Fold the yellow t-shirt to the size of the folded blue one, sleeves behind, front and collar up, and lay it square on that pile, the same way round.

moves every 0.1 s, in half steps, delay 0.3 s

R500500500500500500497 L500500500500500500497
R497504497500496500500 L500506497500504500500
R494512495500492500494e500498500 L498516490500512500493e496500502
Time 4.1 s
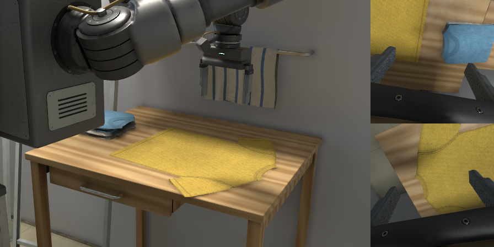C518 R525572531500600500418500557110e551492477 L457551605500600500418500557110e396475594

R491518492500488500500e497494500 L496526486500518500500e495502503
R488520493500486500496e497494500 L495530483500522500495
R486522491500484500500e497496503 L495534483500524500500
R486524491500482500494e496494505 L497538482500526500494
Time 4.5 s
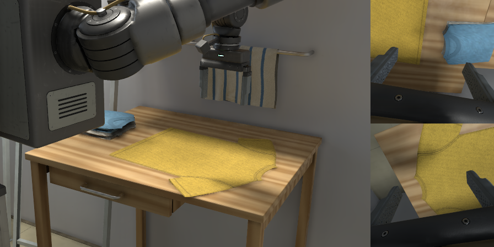C518 R524573530500600500416500554103e551492477 L457553603500600500421500561103e396475594

R488528490500480500500e496494505 L496542479500528500500
R486530489500478500494 L496544476500530500494
R483532486500478500500 L495546475500532500500
R483534486500476500494 L495550475498534499493
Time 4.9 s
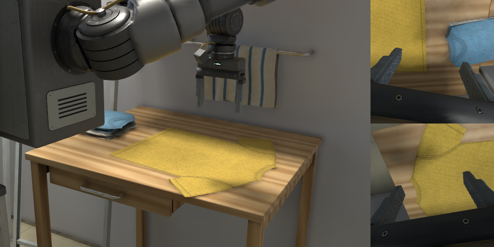C518 R522578528500600500410500543093e551491478 L456561600500600500433500575092e395477596

R483536486500476500500 L495552475500536500500
R482536488500474500494 L495554475500538500494
R480536486500474500500 L494554472500538500500
R480538486500474500493 L496556471500538500493e513522506
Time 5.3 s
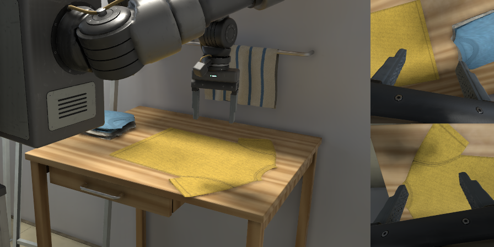C518 R518585526500600500404500527081e551493479 L455571594500600500453500588079e395481598

R480538486500472500500 L494556472500538500500e516522503
R480538486500472500494 L494556472500540500493e517526504
R479538485502474501500 L494556472500540500500e516528505
R480536486502474501494 L494554472500538500494e520530504
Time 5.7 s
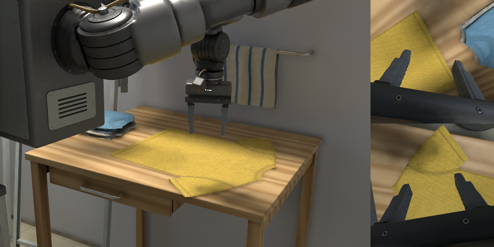C518 R514593523500600500400500508068e552498482 L454583589500600500479500598066e398487600

R483536486500474500500 L494552472500536500500e517528504
R483534486500476500495 L494550472498536499494e519530502
R483534486500476500500 L495550475500534500500e520530501
R482532488500476500495 L493550477500534500495e521530499
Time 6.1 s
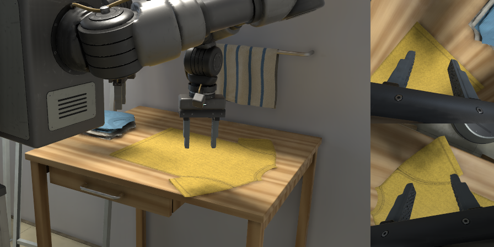C518 R510601520500600500401500488056e552504485 L453595583500600500508500600053e402492601

R483530489500478500500 L495544478500530500500
R486530489500482500496 L496542479500528500496
R488528490500482500500 L496538479500526500500
R486524491500482500500 L497534482500526500497
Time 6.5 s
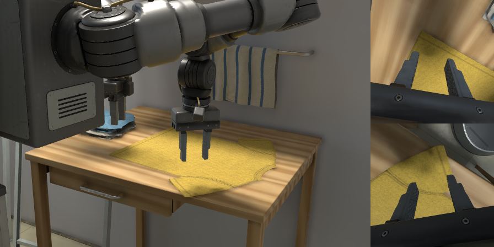C518 R507608517500600500404500471046e552510489 L451605578500600500533500594042e407499601

R488520493500484500500 L497532485500522500500
R489518494500488500500 L496528486500518500500
R494512495500492500500e497506507 L498518490500514500500
R497506497500496500497 L499508494
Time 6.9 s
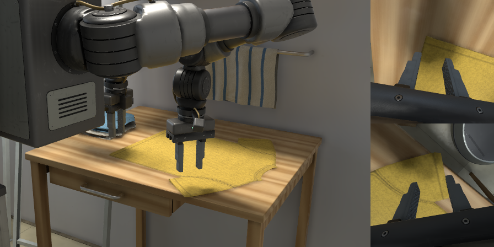C518 R504614515500600500409500459042e551515492 L451613574500600500550500586035e410504600

hold
hold
hold
hold
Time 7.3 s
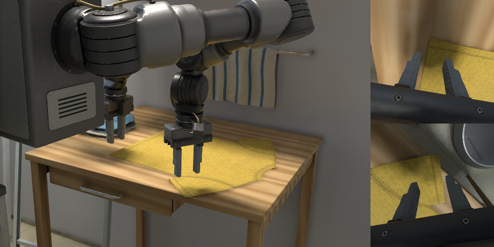C518 R503616514500600500411500454039e551517493 L450617572500600500557500582035e412508600

R503508497500502500500 L500508503
R505520497500504500500 L501520508
R508528496500504500500 L501528511
R510530498500506500500 L501532511
R508528496 L502530510
R508524496500504500500 L501522508
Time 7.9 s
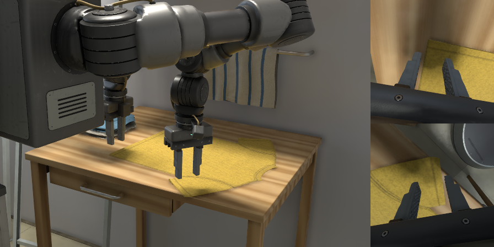C518 R503618514500600500411500455039e551519493 L451618573500600500557500582035e412509600

L499512504
R501504498
hold
L500500500
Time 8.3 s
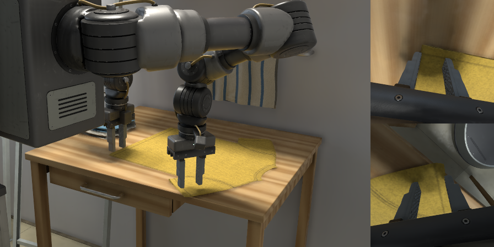C518 R505624513500600500409500458039e552524491 L451624575500600500557500582035e413514601

R500500500
R500504500 L500506500
R500510500 L500510500
R500514500 L500514500e495522506
R500516500 L500516500e495528506
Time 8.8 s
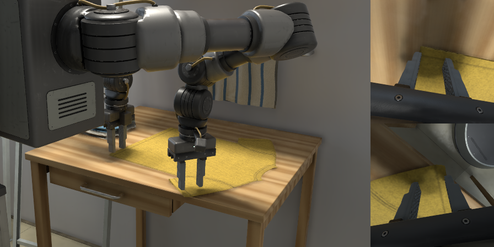C518 R505625513500600500409500459039e553525491 L451625575500600500557500582035e413515601

R499516502 L500516500e495528506
R499512502 L500512500e492526506
R500508500 L498508499e496516505
hold
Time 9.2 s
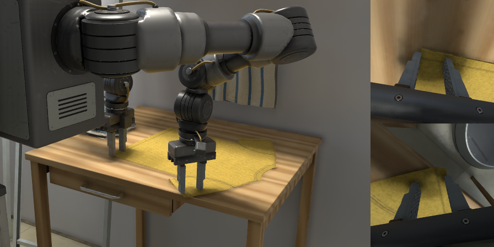C518 R505628513500600500409500459039e552527491 L451628575500600500557500582035e412519602

hold
L500508500
hold
hold
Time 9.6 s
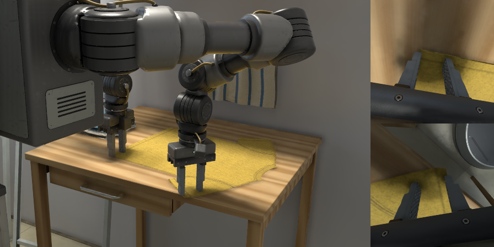C518 R505628513500600500409500458039e552528491 L451628575500600501557499582035e411521602

R502506501500500500494 L502506501497500500494
R503504503500500500490 L503504503497500500490
R505504504 L502504504
R506504502500502500492 L502504504500500500490
R506504502 L500504503500500500494
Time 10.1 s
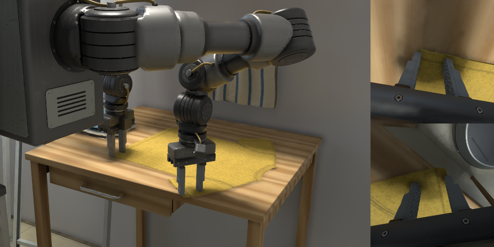C518 R505628513500600500409500458038e552528491 L451628575500600501557499582035e411522602

R504504501500500500495 L500504503499500502490
R506504502 L500504503499500502500
R506504502500500500494 L502504504500500500497
R506504502 L502504504500500500500
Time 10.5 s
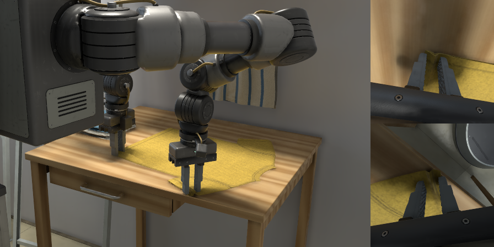C518 R506628514500600500409500459021e553527491 L451628576501600501557499582019e411521603

R504504501500500500496 L502504504500500500497
R506504502 L503504505
R506504502
R506504502 L503504505
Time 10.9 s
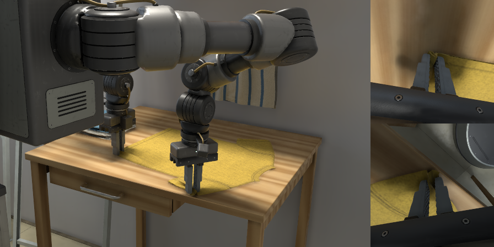C518 R507628514500600500409500459011e553527490 L452628576500600500557500582010e411521603

R506504502
hold
R504504501
hold
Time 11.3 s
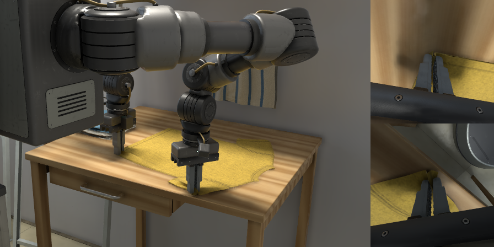C518 R507628514499600500409500458006e553527489 L452628577500600500557499582005e411522603

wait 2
Le507490495
Le514476489
R503502503 Le521472484
R506490508498494499500 L502496504
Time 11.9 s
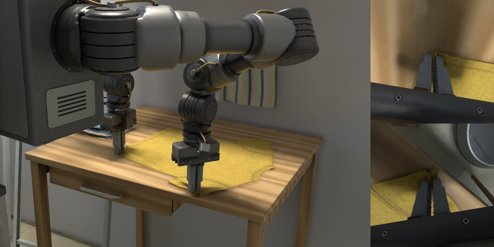C518 R508628514499600500409500459006e553527489 L452628577500600500557499582005e411522603

R510478513498486499500 L503486505
R512468517500482500500 L502480504e492492504
R513462519500482500500 L502478504
R513464519500482500500 L502480504
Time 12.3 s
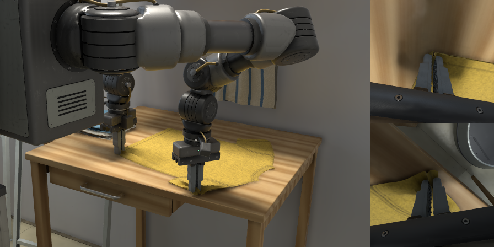C518 R508628515500600500410500457005e553526489 L452628577500600501557499582005e414516600

R515464523500482500500 L503482505499500502500
R517466524497484500500 L503484505496500502500
R517464527494484501495 L505482507493500505500
R519464528494482501500 L505482507492500506500
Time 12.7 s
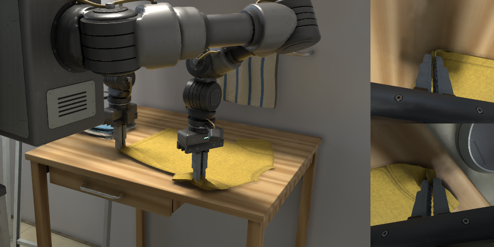C518 R511621518500600500415500447005e554520489 L453624578500600500557499582005e412514601

R519466528494482501500 L503484505489500507500
R520470529492482501500e485466519 L503486505489500507500
R522472530492482501500 L505486507488500508500
R520476532492482501500 L505488507488500508500
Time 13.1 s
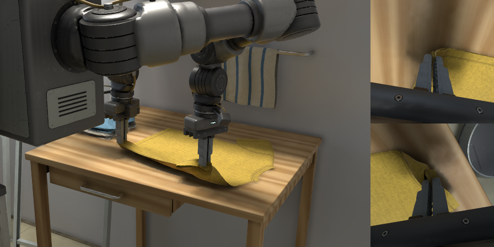C518 R515613524500600497424498436003e553514489 L454620579497600496557505582005e412512601

R520480532493482502500 L505490507489500507500
R522484530492482504500 L505492507491500508500
R523488532492482504500 L504494508491500508500
R522494533493482502500 L504496508489500507500
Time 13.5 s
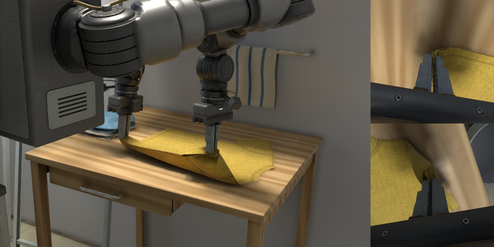C518 R519607531499600491433493426003e549508493 L455617581492599488556515581005e412511601

R522500533493482502500 L504498508489500507500
R523506532492482504500 L505500507489500507500
R523510532492482504500 L506502505489500507500
R522514530492482504500 L505504507491500508500
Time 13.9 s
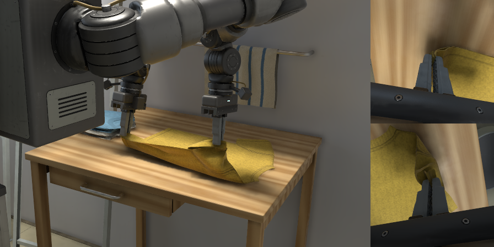C518 R524604538499599485443487419003e546506499 L456616582486597481555524580005e414512600

R520518529492482504500 L504506508491500508500e518526491
R520522529492482504500 L505508507489500507500
R520524529495484503500 L503510505488500508500
R519528528493484505500 L502510507488500508500
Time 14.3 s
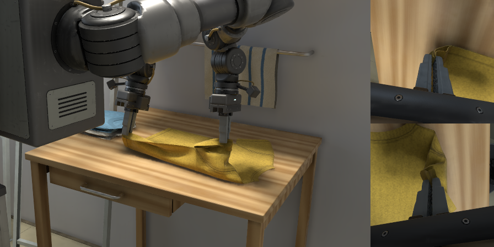C518 R529606544498598479455480413003e541508506 L457616584481595473554533578005e417514598

R520528526493482505500 L506510505489500507500
R517530524492482504500 L503512505491500508500e529534477
R515530523492482504500 L501514506491500508500
R514530521492484506500 L502514504489500507500
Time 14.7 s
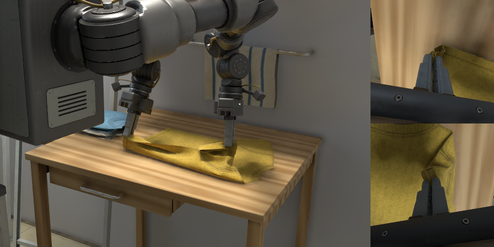C518 R533611550497596473466474410003e534513515 L458618585476591465551542575005e421520595

R515528520492484506500 L503512505489500507500
R513528519493482505500 L500514503491500508500e536544459
R509524515496484505500e441578534 L500512500492500506500e533552460
R504514508497492503500e454570522 L501508498495500503500e522536469
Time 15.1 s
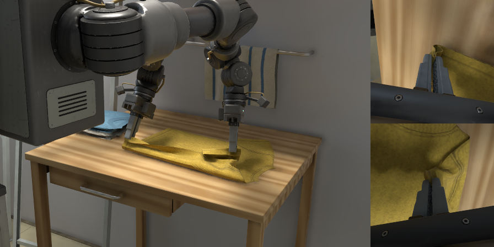C518 R536617555497594467479467408003e524521525 L458621586471586459549550571005e427526590

hold
R498500499
R500500497500498500500
hold
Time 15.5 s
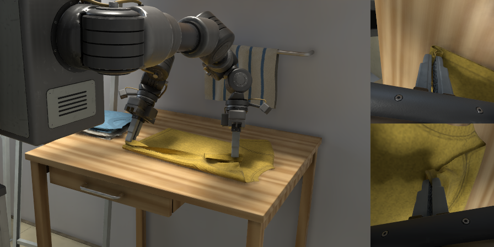C518 R538622559497593464489463408003e513535531 L459623587468583453547557568005e434535582

hold
hold
hold
R498498499499500502510 L498500499498500499506
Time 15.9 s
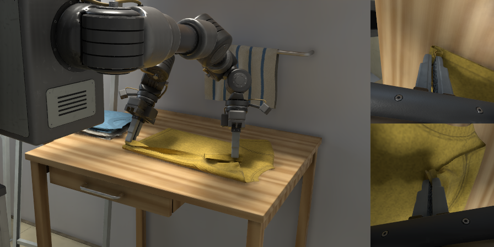C518 R538622558497593463490463408003e512535532 L459623587468582454547557568005e434535582

R499498502
R499498502500500500500 L500500500
hold
hold
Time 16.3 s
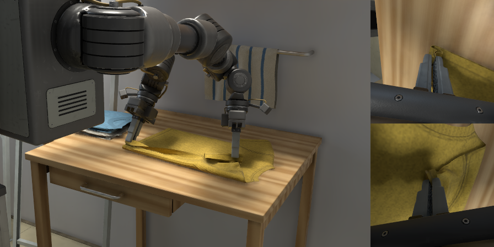C518 R538622558497593463490463408006e512535532 L459623586468582453547557568005e434535582

hold
hold
R500500500
hold
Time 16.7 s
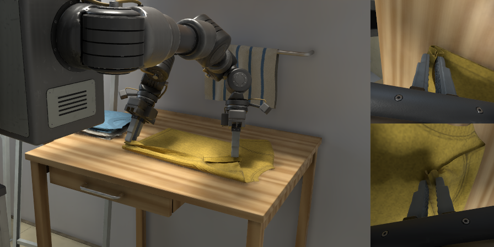C518 R538622559497593463490463408013e511536532 L459623586468582453547557568011e434535582

hold
R500500500503500500509 L500500500503500500507
R502498504506500499517 L500498503507500498515
R503496505508500499500 L502498504508500496500e482480522
R502498504508500499509e538474482 L503496505508500494507
R501498506508500499500 L502496504508500494500
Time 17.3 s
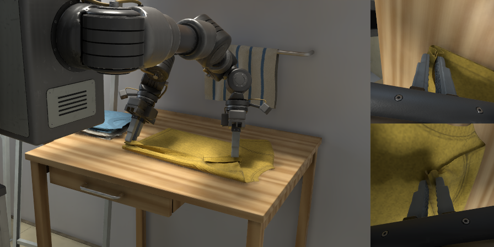C518 R538622559497593464490464407017e512535532 L459623586468583453547556568013e434535582

R501496506507498501500 L503496505507500495500
R502492507508498499500 L503494505509500495500
R501488508508500499500 L506488508513500493500
R502484510511502499500 L508482512516500490500
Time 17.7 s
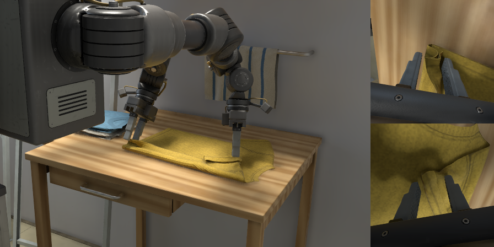C518 R539622560497595469490469405039e519531528 L459622587471586459549550571033e430531587

R503480513514500499500 L509478515519500487500
R503476515516500500500 L510476516521500484500
R502476517516500500500 L512474517522500482500
R502476517517500498500 L512474517524500483500
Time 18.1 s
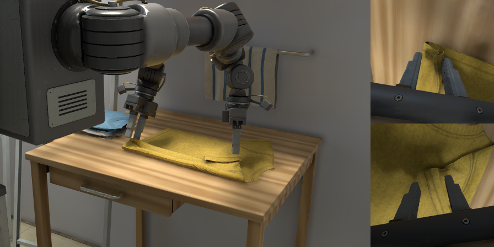C518 R539620561498597475490475404039e525527524 L461620589476591467551541575033e425527592

R503476515517500498500 L510472519523500485500
R504476514516500500500 L513474516520500485500
R501478514516500500500 L511476514520500485500
R500482513513500500500 L507480513517500488500
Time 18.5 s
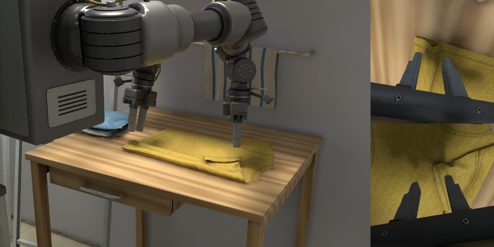C518 R539615565499599487490487401039e532521518 L463615593487598482555522580033e416520599

R502484510510500498500 L506484512515500491500
R502490507506500499500
L502496501503500497500
hold
